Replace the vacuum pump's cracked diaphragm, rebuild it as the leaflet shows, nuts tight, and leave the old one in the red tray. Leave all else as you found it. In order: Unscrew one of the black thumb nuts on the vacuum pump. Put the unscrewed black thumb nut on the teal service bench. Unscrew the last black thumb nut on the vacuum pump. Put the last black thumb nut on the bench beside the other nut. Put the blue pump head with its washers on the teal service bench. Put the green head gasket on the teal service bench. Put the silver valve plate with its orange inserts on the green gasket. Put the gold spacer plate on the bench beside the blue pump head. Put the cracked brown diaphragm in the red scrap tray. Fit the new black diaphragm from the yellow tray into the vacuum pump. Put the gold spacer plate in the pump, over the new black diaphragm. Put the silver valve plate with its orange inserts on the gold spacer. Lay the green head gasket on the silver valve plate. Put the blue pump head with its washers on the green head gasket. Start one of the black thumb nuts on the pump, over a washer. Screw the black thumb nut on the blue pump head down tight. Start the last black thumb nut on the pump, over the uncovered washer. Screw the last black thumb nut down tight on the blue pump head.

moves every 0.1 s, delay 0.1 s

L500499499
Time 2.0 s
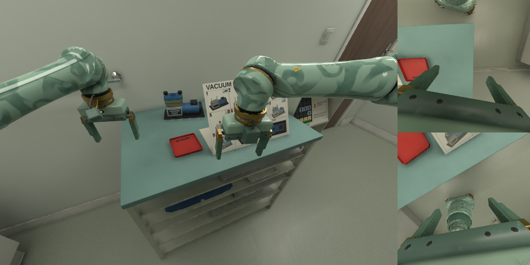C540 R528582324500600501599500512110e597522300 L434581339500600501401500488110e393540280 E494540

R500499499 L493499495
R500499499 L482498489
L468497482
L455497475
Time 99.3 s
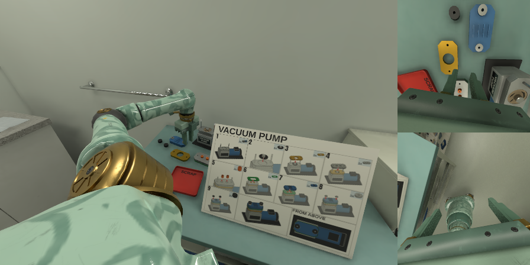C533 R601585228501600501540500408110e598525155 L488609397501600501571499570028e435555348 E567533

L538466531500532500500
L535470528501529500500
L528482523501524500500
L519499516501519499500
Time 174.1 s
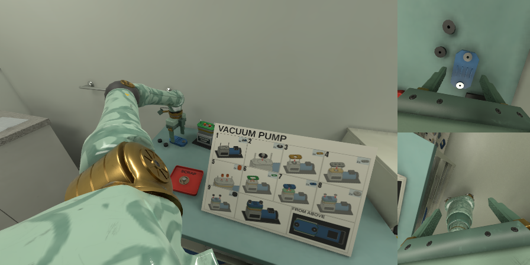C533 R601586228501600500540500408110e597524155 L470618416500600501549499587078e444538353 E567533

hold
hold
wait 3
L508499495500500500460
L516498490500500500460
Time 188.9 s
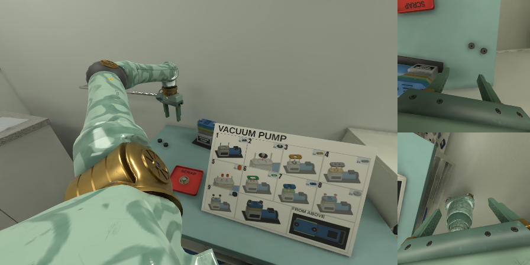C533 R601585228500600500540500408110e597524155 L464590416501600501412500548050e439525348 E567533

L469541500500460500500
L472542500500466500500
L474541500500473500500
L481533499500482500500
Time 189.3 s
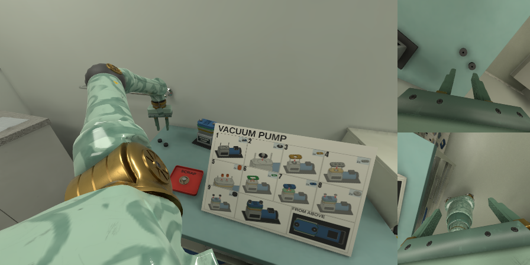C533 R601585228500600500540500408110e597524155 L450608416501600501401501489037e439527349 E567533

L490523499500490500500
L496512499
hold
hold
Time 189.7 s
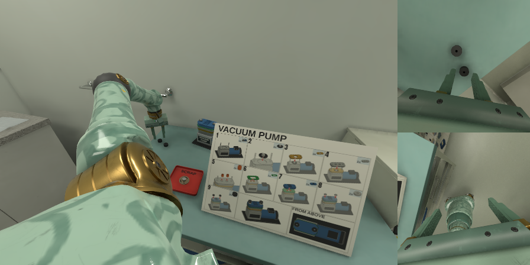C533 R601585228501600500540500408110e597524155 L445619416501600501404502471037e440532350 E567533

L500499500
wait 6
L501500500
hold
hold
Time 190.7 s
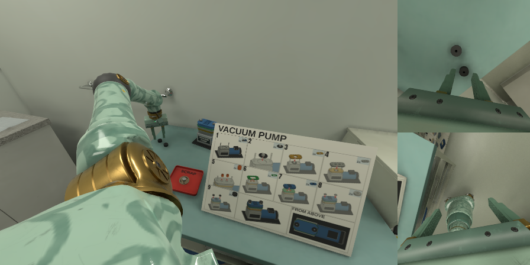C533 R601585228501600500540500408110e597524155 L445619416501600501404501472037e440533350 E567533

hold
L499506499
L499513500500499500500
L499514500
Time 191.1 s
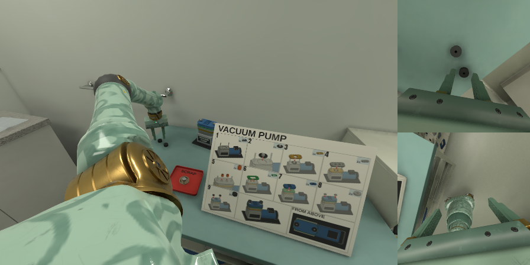C533 R601585228501600500540500408110e597524156 L445621416501600501404501471037e440533351 E567533

L499512500
L499507500
hold
hold
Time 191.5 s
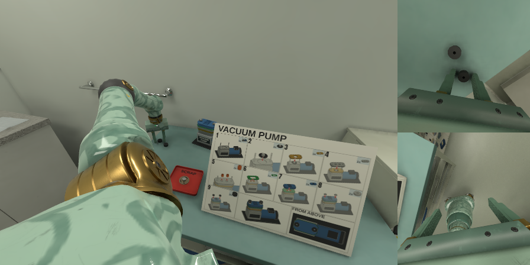C533 R601585228501600500540500408110e597524155 L444625416501600501404501471037e441537352 E567533

L500499499501500500481
hold
L500499500
hold
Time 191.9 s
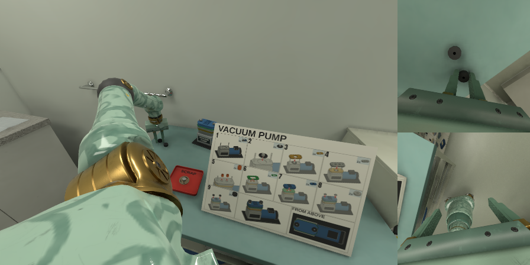C533 R601585228501600500540500408110e597524155 L445625416501600502404501471023e441536351 E567533

L500500500500500500494
hold
hold
L501487500500499500500
L505474500500498500500
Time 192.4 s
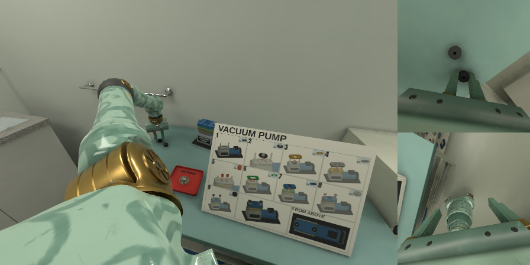C533 R601585228501600500540500408110e597524155 L445625416501600502404501471023e441536351 E567533

L516466498499495500500
L529464497499492500500
L539460497500488500500
L545457497500485500500
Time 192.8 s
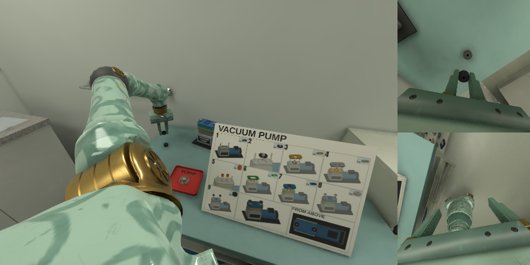C533 R601585228501600500540500408110e597524155 L454610416501600502408501461023e440528350 E567533

L548456496500483500500
L549459496499481499500
L552465496499480499500
L557471496500479499500
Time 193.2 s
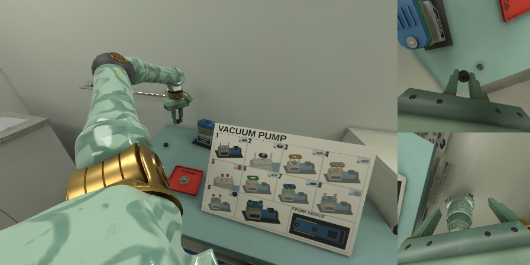C533 R601585228501600500540500408110e597524156 L475591415500600501422501438023e444521350 E567533

L560480496500480499500e530499510
L561486496500482499500e535500510
L560493496500485499500e539500508
L556498496501488499500e540501507
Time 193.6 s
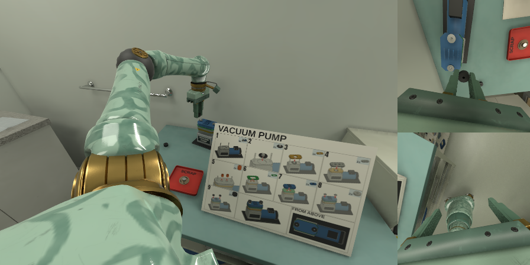C533 R601586228501600500540500408110e597524155 L505582413499600501444500417023e463518354 E567533

L544501497501492499500e532502504
L529500499500496498500e522502502
L514499500500498498500e510502501
hold
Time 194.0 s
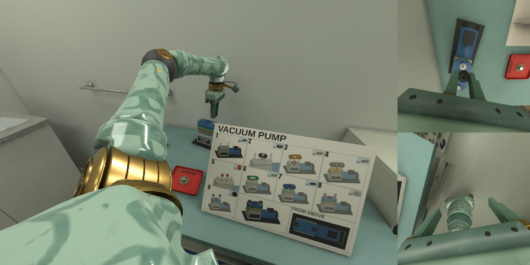C533 R601586228501600500540500408110e597524156 L518583412500600501451501413023e473519355 E567533

L500500500
hold
hold
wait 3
L498510500
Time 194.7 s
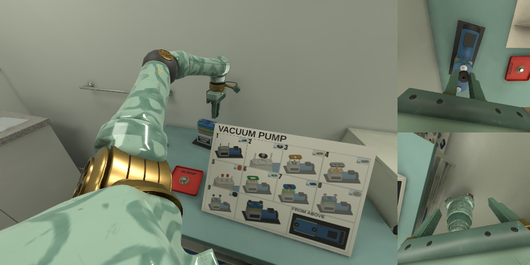C533 R601586228501600500540500408110e597524155 L519583412501600501451501413023e473519356 E567533

L498519500
L498518500
L499512500
L500508500
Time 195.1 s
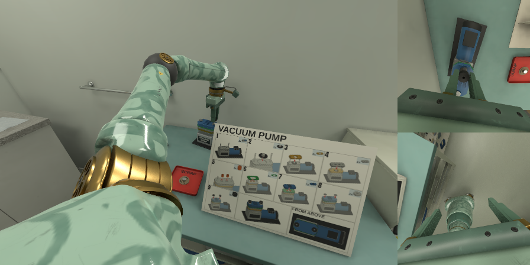C533 R601586228501600500540500408110e597524155 L518589412501600501451501413023e473522356 E567533

L500506500
hold
L499501499
hold
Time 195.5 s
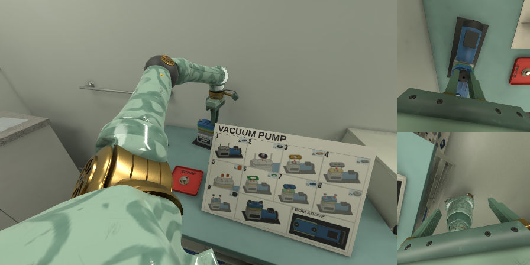C533 R601586228501600500540500408110e597524155 L518591412501600501451502413022e473523357 E567533

hold
L499501499500525500500
L499501499500550500500
L498501499500558500500
L498501500500559500500
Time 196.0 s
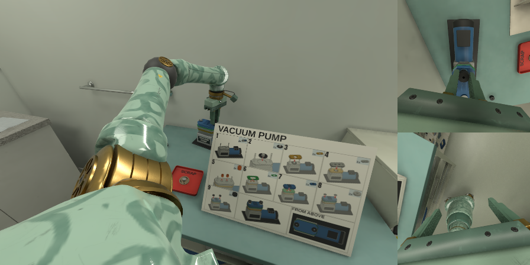C533 R601586228500600500540500408110e597524155 L518591412501600502424502436022e472524357 E567533

L498501500500560500500
L498501500500560501500
L498501500500559501500
L498501500500560501500
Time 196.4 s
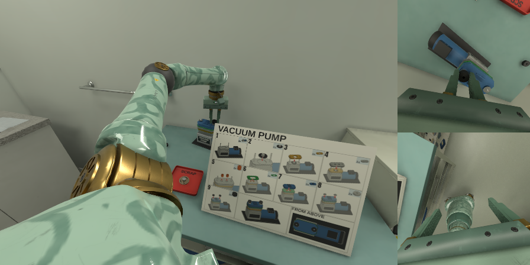C533 R601586228500600500540500408110e597524156 L518592413501600502402501519022e470528358 E567533

L497501500500559501500
L497501501500559501500
L497501501500559501500
L497501501501559501500e498508502
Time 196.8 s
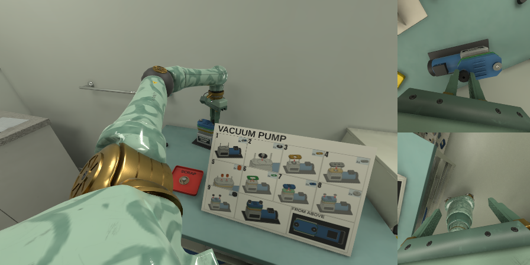C533 R601586228500600500540500408110e597524156 L518592413502600501453500588022e469530358 E567533

L497501501501559501500
L498501502501559501500
L498501502501559501500
L498501502501560501500
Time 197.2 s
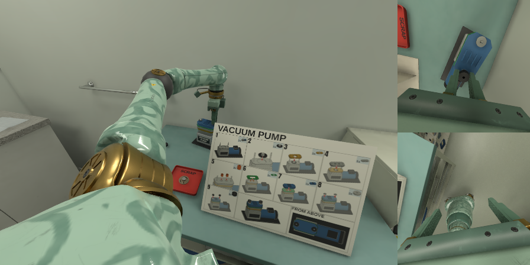C533 R600585228501600501540500408110e597524156 L518591412501600501539499592022e469532359 E567533

L498501502501560501500
L498501502501559501500
L498501502501559500500
L498501502501560500500
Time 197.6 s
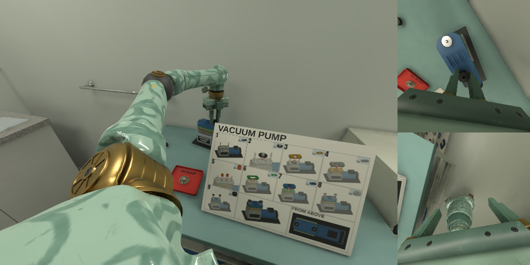C533 R600585228501600500540500408110e597524156 L518591412501600501596499527022e469533359 E567533

L499501502501559500500
L499501501501555500500
L499501501501541500500
L499501501501521501514
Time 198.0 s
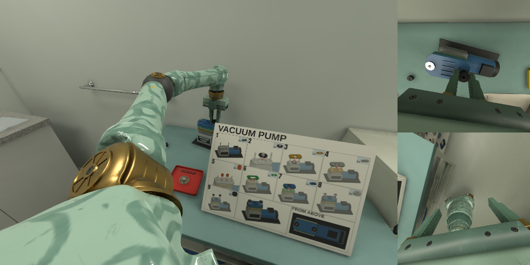C533 R600585228501600500540500408110e597524156 L518591412501600501583499444022e469535359 E567533

L499501501501488501510
L499501501500460500500
L500499500500447499500
L499498500501444499500
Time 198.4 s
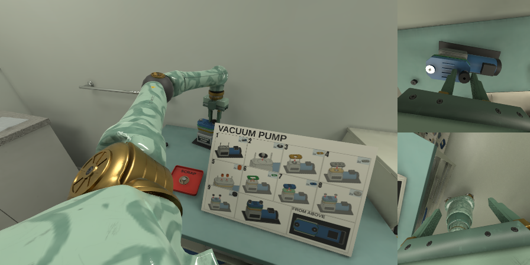C533 R600585228501600500540500408110e597524155 L518592412501600501588500453032e469534359 E567533

L499499499500444500500
L500500499500444500500e501498500
L500499500500444500500
L499500500500444500500
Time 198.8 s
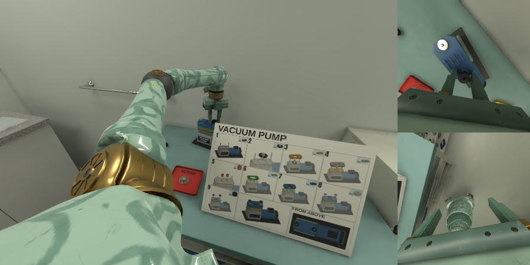C533 R601585228501600500540500408110e597524155 L518592413501600501593499536032e469533359 E567533

L499499500500444500500
L500499499500445500500
L499499499500445500500
L499500499500444499500e500497500
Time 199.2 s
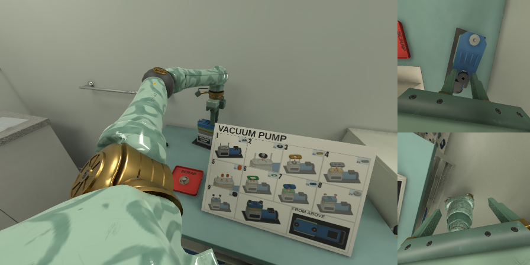C533 R601586228501600500540500408110e597524155 L518592413500600501535499594032e470531358 E567533

L500500500500444499500
L500499500500444500500
L500499499500444500500
L499499499500444500500e501496499
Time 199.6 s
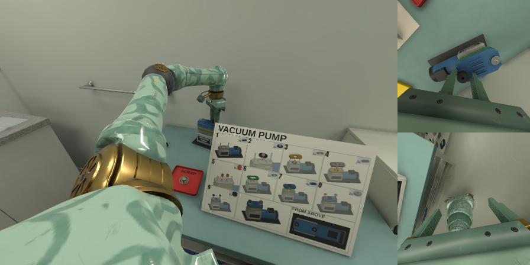C533 R600585228501600500540500408110e597524155 L518592413501600501444499583032e470527358 E567533

L500499500500444499500
L500500500500444499500
L500500499500444500500
L500499499500445500500
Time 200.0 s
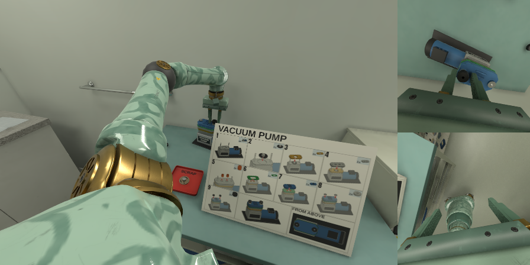C533 R601586228501600500540500408110e597524155 L518592413501600502402501522032e471526357 E567533

L499499500500444499500e503493498
L499499500500445499500e501498500
L499500500500444500500e501500500
L499500499500447500500
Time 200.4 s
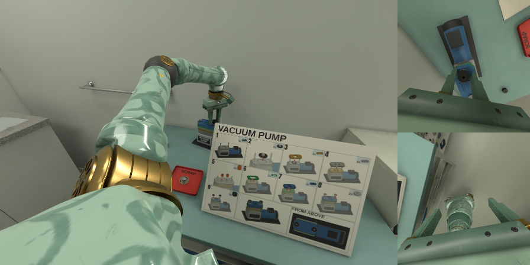C533 R601586228501600500540500408110e597524155 L518592413501600501419502442032e473523357 E567533

L500499499500461500500e501496498
L500499499500477500487
L500500500500489500500
L500500500500500500500
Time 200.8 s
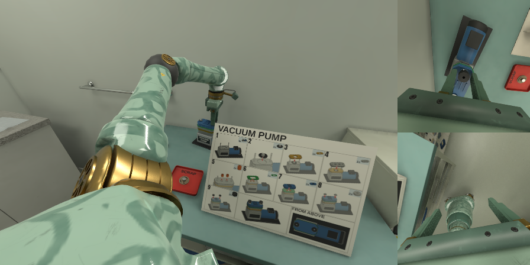C533 R601586228501600500540500408110e597524155 L518592413501600501466501406032e474522356 E567533

L500499500500523500500
L500499500500544500500
L500499500500554500493
L499499500500557500500
